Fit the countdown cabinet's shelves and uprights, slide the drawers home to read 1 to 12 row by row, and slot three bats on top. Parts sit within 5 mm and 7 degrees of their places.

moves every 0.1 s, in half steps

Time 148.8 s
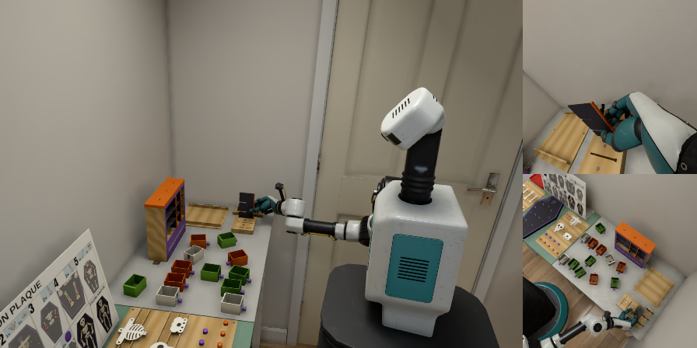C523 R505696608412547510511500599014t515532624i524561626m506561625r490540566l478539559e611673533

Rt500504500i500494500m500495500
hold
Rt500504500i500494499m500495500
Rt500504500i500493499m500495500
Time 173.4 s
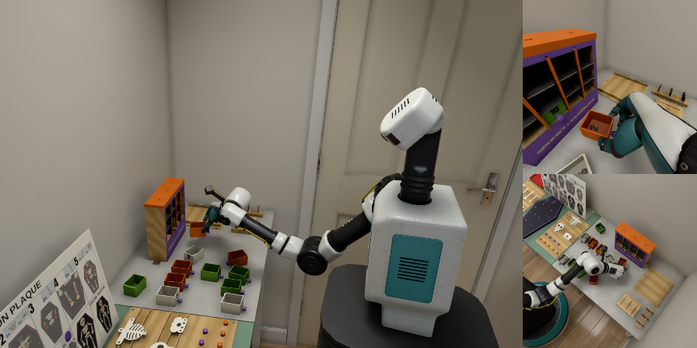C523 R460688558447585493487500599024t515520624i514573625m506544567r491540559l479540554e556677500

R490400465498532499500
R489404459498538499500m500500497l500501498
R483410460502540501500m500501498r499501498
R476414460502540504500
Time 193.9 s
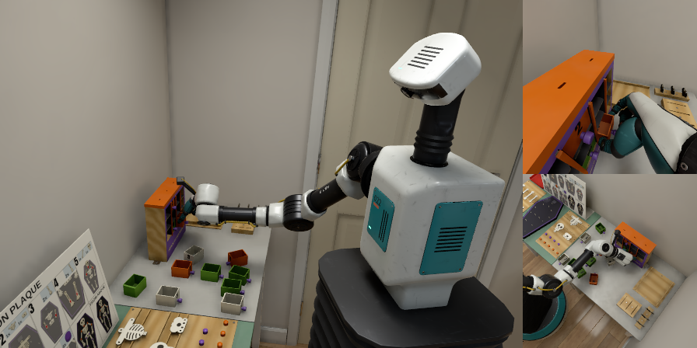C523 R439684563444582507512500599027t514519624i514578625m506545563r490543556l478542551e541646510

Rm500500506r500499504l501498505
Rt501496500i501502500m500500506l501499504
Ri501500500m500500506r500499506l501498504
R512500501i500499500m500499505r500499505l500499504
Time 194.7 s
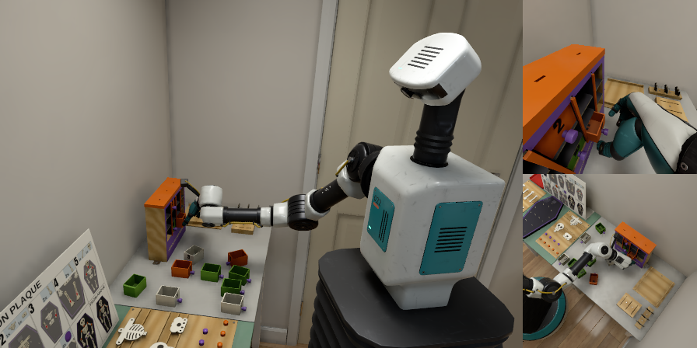C523 R445687565447584508515500599034t515513624i515580625m506544574r490540566l478539559e545646513

R525516535499510497500
R503510535500508500500
R480502523500504500500
R468498508500502500500
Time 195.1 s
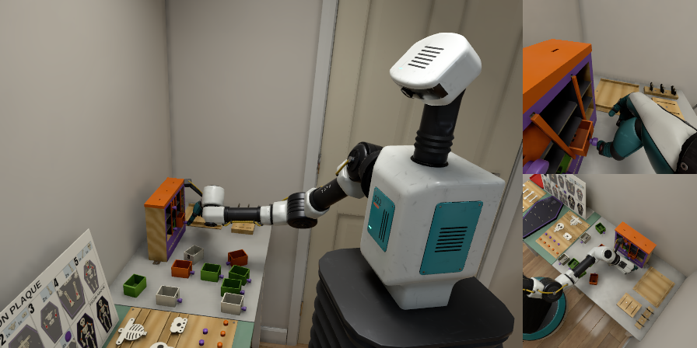C523 R447690572448585511520500598034t515513624i515580625m506544574r490540566l479539560e543645513

R466496501
R476496501
hold
hold
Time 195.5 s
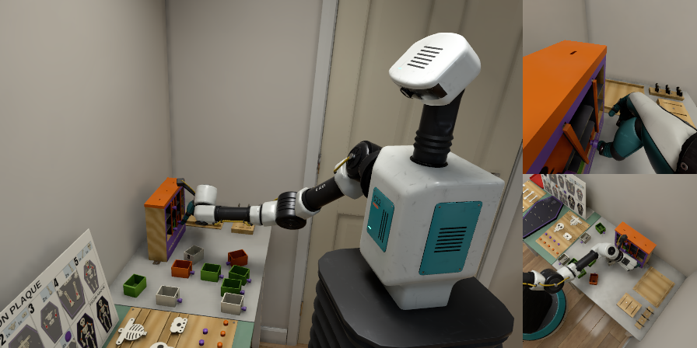C523 R441690572448585511520500598034t514513624i515580625m506544574r490540566l479539560e536643509

hold
hold
R522496493t502501501
R540498483t502502500i500498500
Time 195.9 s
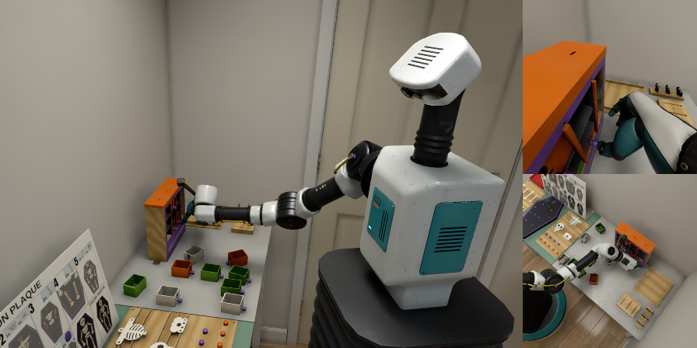C523 R442690572448585511520500598034t514513624i515580625m506544574r490540566l479539560e537644510

R544500452499498497500t501501500i500499500
R530500422499496494500
R515502397498494492500
R503504390498494492500
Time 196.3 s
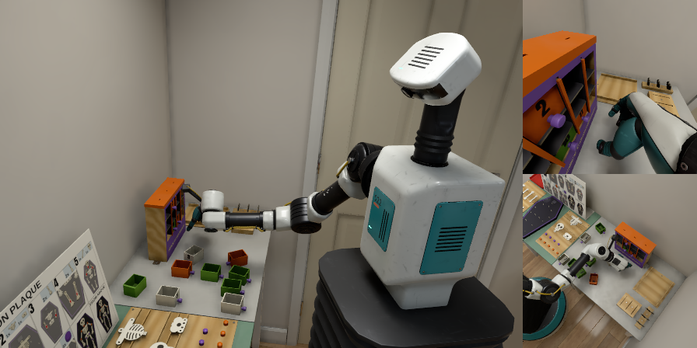C523 R449691560451586510518500598032t515514624i515579625m506544574r490540566l479539560e547649510

R497504385498496492500
R496504387500496493500
R496504387499496494500
R499506389499496494500
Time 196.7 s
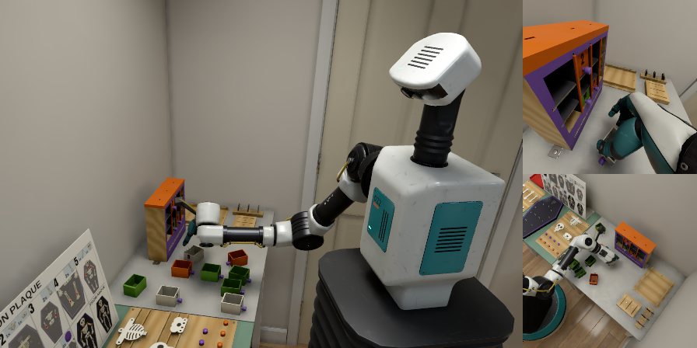C523 R449692538455589508516499599032t515514624i515579625m506544574r490540566l479539560e547656498

R499504389501496496500
R499506389499496497500
R497504388499496497500
R498506386
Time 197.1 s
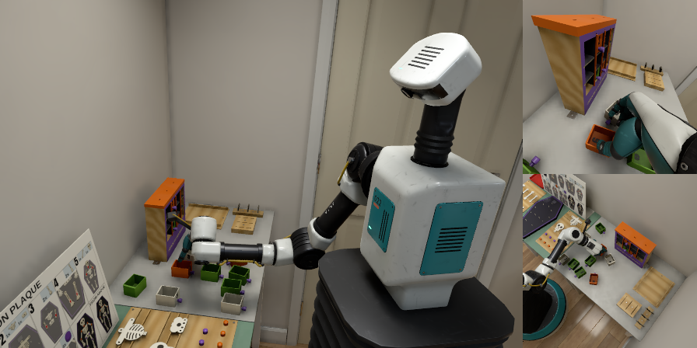C523 R449694516457590507513499599032t515514624i515579625m506544574r490540566l479539560e547661483

R497504388499500497500
R499506389
R498504394498500499500
R501506397
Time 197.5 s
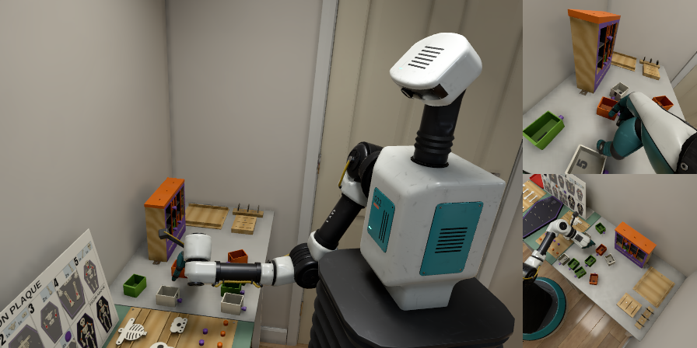C523 R449695494458591506513499599032t515514624i515579625m506544574r490540566l479539560e545663465

R501502419
R500502442
R501498469
hold
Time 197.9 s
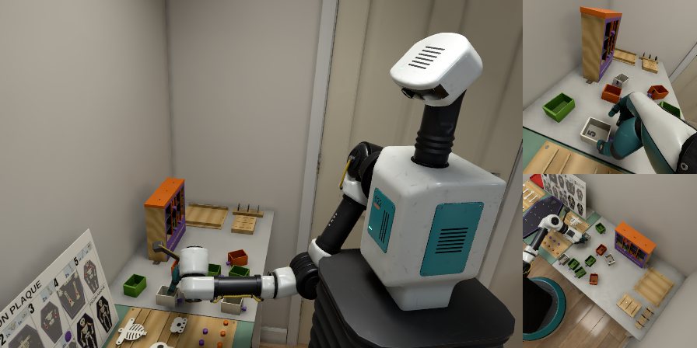C523 R449696482458591506513499599032t515514624i515579625m506544574r490540566l479539560e545662456

hold
hold
R501498498500502500500
R501500498
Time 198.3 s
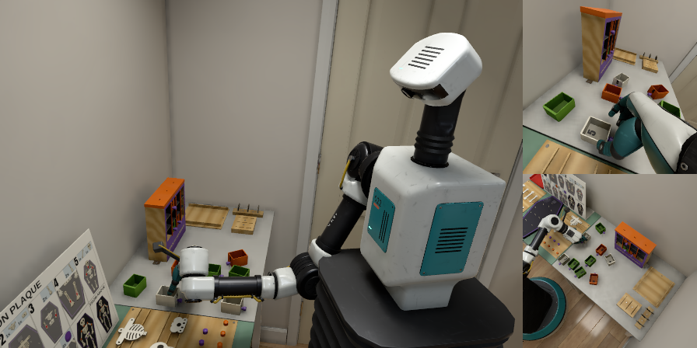C523 R449696482458591506513500599032t515514624i515579625m506544574r490540566l479539560e545662455

R501514498
R504528498
R504536498
R504534498
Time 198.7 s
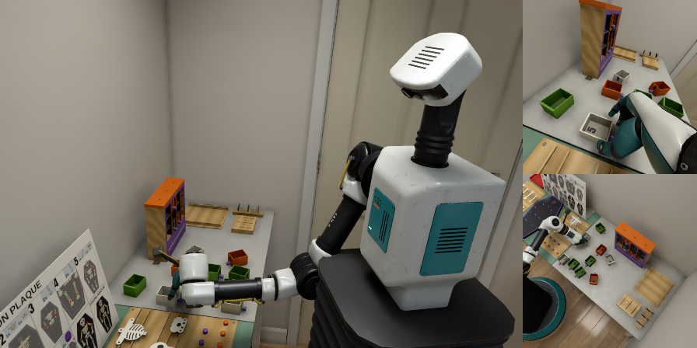C523 R449701482458591506514500599032t515514624i515579625m506544574r490540566l479539560e546662456

R502520497
hold
R501498498
hold
Rt500505500i500495500
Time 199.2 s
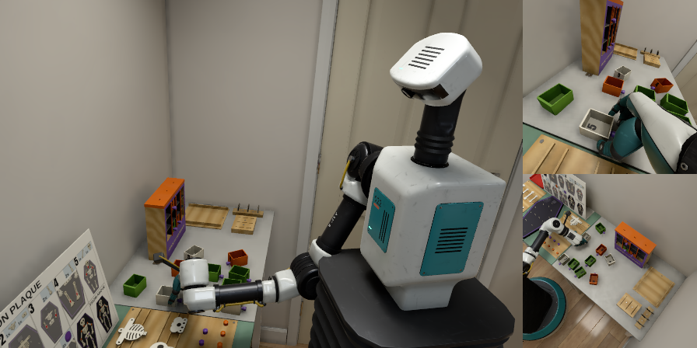C523 R449704481458591506514500599032t515514624i515579625m506544574r490540566l479539560e546663456

hold
Ri500495500
Rt499504500i500494500
Rt500503500i501496500
Rt500509499i501491499m500500498r500500498l500501498
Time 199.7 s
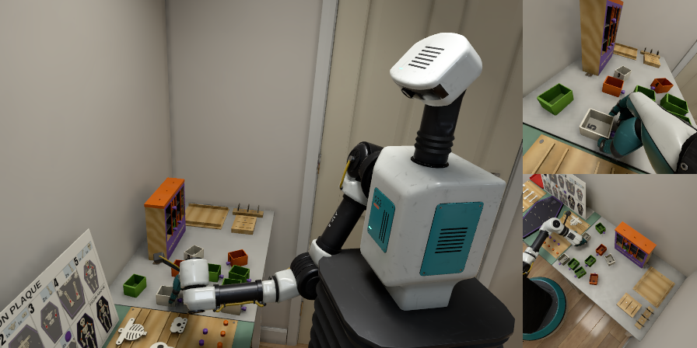C523 R449704481458591506514500599026t515518625i515574626m506544574r490540566l479539559e546663456

Rt501515497i502485497m500500497r500500497l501500497
Rt501516497m500500497
R501484498t502517497i502483496m500500497r500500497l501500497
R502462497m500500497r500500497
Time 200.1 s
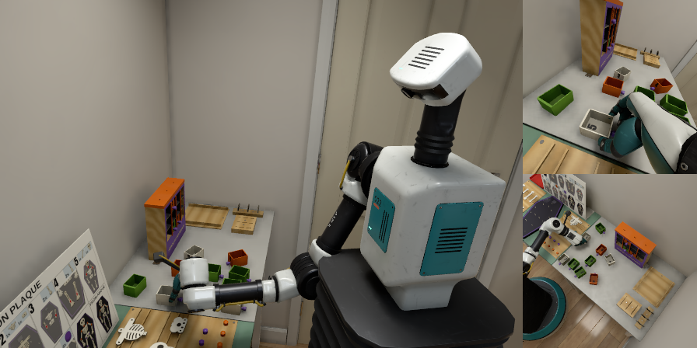C523 R449703482458591506514500599024t515520624i515573626m506544570r490540562l479539556e546663456

R502438501i502483496m500500497l500500498
R503422509m500500497r500500497l500500498
R505420532500504500500
R509434563499506502500m500500497r500501497l500501498
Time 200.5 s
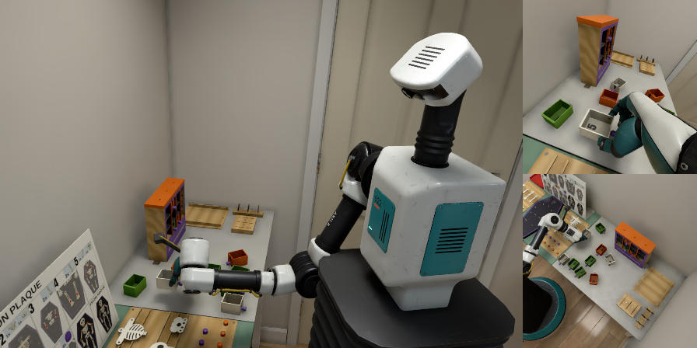C523 R450689485458591507515500599024t516519624i515573625m506544567r490540559l479539553e545662457

R513450590499508502500
R515462604500510500500m500500497r500501498l500501498
R515462608500510500500
R515464608500508500500
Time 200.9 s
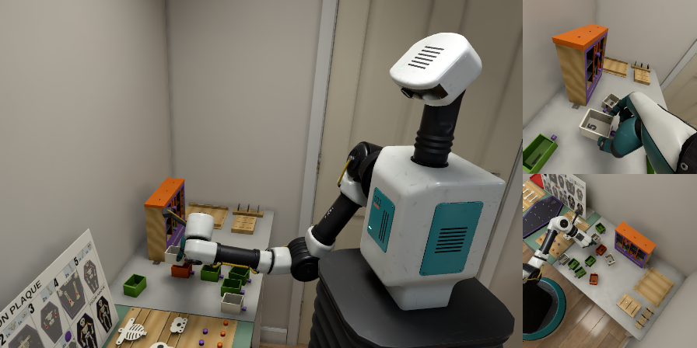C523 R452682506458590508521501598024t516519624i515573625m506544564r490541557l478540551e544662473

R516464606502508501500m500501499r500501499l500501499
R516464606502506501500
R510466605502506501500
R503468600r499501499l500501500
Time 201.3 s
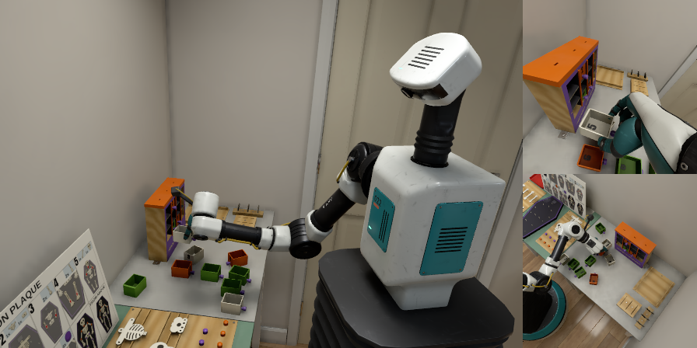C523 R453676528458590511525500597024t516519624i515573625m506545563r490542556l478541551e544657492

R489474579
R475482548
R472490520
R482494505
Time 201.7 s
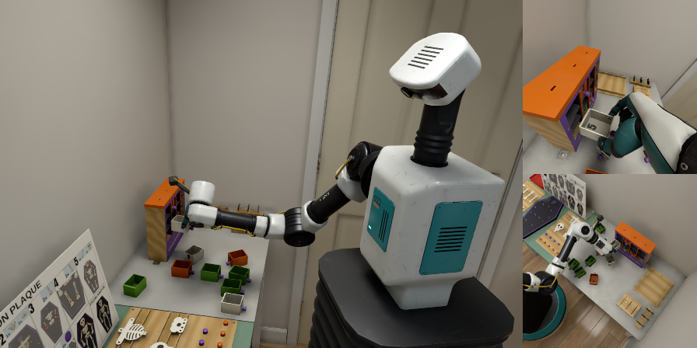C523 R449674537458590511525500597024t516519624i515573625m506545563r490543556l478542551e541652500

hold
hold
hold
hold
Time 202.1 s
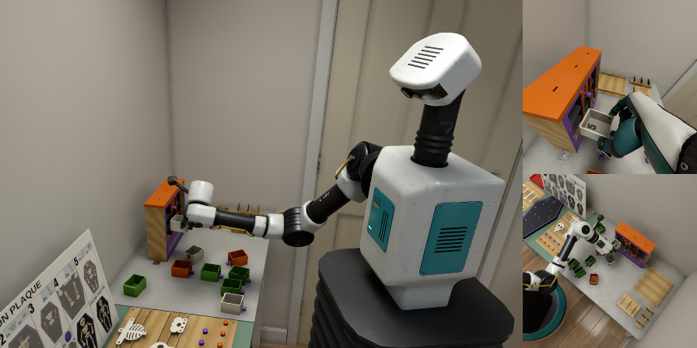C523 R449674537458590511525500597024t516519624i515573625m506545563r490543556l478542551e540652500

R498496499502502501500
R494498498500504500500
R489498498
R491496496499502502500
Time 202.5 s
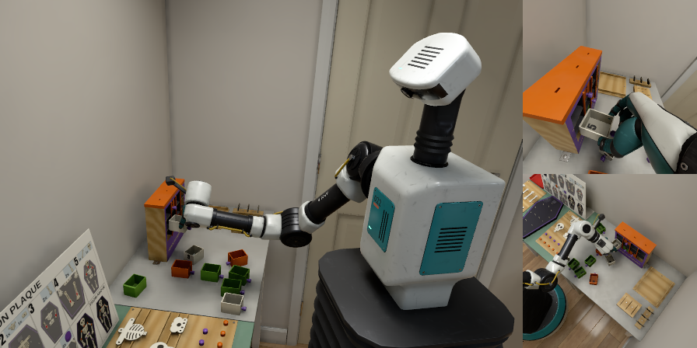C523 R447674537458590512527500596024t516519624i515573625m506545563r490543556l478542551e538652498

R493496496
R494496494
R496496495500496500500
R497496498500492500500
